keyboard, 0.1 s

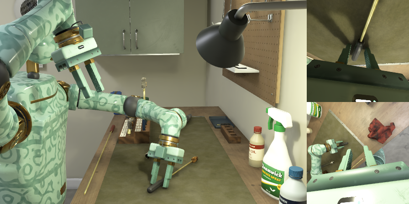R -151 134 806, 37 93 0, -54 21 -81, 32. L 14 479 1008, -23 91 -35, 83 0 -56, 38. Base. Camera 1397, 0 20 98, 100 1 0

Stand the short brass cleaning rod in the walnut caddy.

L> x33
